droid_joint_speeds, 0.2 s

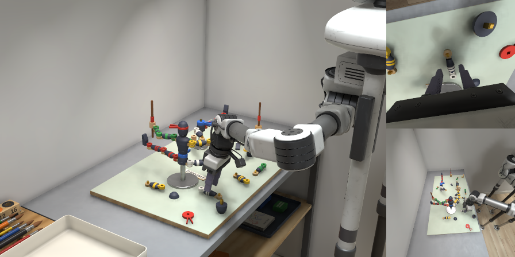R joints -101 91 103 133 107 71 135, 563 208 61, 20 4 -98, -18 98 0, 39. Torso joints 670. Base. Camera -317 1373 866, 59 -71 -38, -77 -64 1

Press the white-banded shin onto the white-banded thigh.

[0.07, -0.08, 0.15, -0.10, 0.14, -0.08, 0.03, 0.65, 0.000, 0.000, 0.000, 0.00]
